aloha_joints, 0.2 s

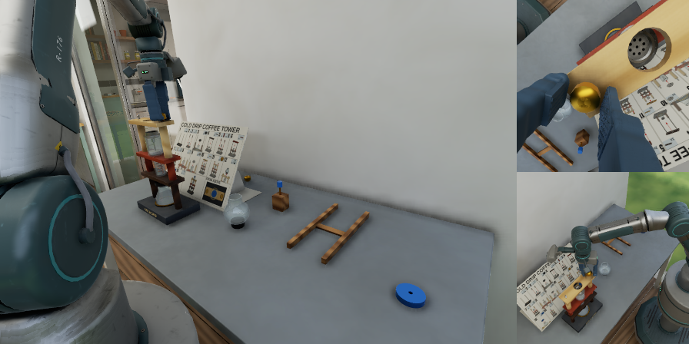R joints -36 27 76 0 76 99, 514 351 334, 0 0 -100, 89 45 0, 38. Torso joints 84. Base. Camera -23 -320 423, 79 51 -34, 52 -85 -7
[-0.630, 0.471, 1.335, -0.004, 1.330, 1.731, 0.42, 0.084, 0.000, 0.000, 0.000]

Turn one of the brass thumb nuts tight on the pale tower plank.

[-0.646, 0.470, 1.337, -0.003, 1.330, 1.232, 0.42, 0.084, 0.000, 0.000, 0.000]
